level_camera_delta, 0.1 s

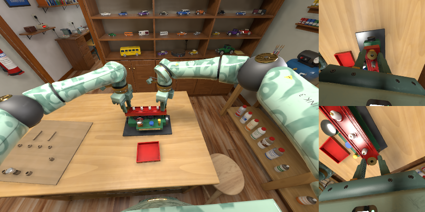R 24 420 404, 0 100 0, 32 0 95, 34. L -175 421 394, 0 100 0, 31 0 95, 34. Base. Camera 591, 0 72 70, 100 0 0

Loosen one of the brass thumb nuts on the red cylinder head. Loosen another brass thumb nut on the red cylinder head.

R501499500500502500508 L501498500500502500508 B500500500
